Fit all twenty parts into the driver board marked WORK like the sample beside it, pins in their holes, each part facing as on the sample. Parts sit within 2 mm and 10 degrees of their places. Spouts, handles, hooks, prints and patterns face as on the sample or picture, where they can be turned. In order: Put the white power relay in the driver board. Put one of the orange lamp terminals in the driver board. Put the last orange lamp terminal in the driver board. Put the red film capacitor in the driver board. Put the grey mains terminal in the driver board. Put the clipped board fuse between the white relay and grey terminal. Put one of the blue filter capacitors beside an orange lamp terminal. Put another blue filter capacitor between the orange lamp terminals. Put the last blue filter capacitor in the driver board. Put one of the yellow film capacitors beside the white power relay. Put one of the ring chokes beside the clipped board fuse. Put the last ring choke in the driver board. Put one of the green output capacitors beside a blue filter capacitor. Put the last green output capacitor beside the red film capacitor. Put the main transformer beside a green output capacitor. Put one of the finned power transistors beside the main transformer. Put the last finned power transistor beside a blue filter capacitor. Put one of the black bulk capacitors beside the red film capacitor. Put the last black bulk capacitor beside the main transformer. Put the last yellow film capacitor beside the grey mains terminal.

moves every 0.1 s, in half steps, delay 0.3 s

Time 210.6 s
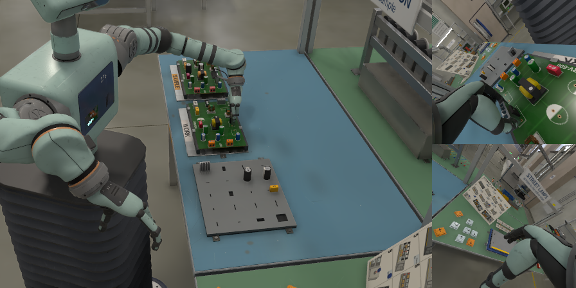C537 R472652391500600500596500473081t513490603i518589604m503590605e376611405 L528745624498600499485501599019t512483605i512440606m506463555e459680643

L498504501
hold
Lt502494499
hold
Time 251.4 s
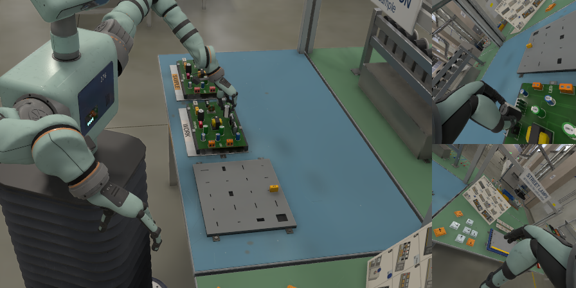C537 R472653391500600500596500473081t513490603i518589604m503590605e376611405 L521731616501600500406500535011t513477604i513444605m505463556e451639649

L479550536501490502500e470550500
L492540513
L500526503
hold
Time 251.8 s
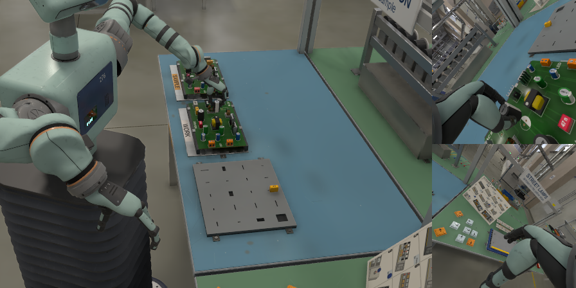C537 R471652392500600500596500473081t513490603i518589604m503590605e376611405 L512737631500600500401500510011t513477604i513444605m505463556e430654652

hold
hold
L497504500
L499510498500502500500
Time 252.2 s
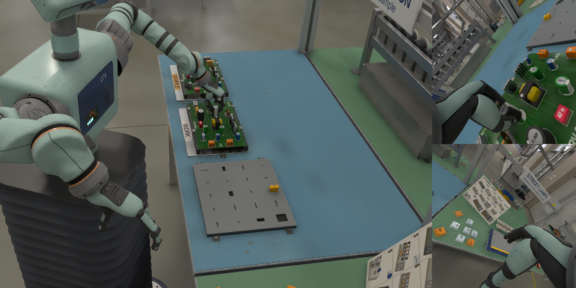C537 R472652391500600500596500473081t513490603i518589604m503590605e376611405 L512742632500600501401500510011t513477604i513444605m505463556e429659652

L500506500
L500502500
L500502500
L500502500
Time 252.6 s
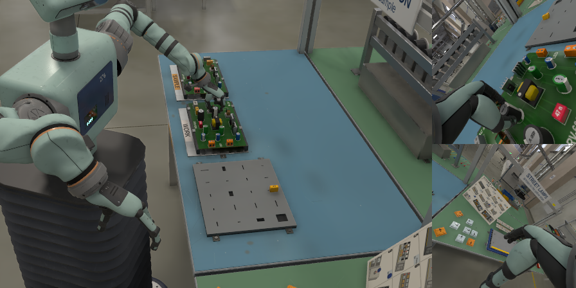C537 R472652391500600500596500473081t513490603i518589604m503590605e376611405 L512744632500600501401500511011t513477604i513444605m505463556e430660652

L500502500
L499502498
L499502498
L499502498
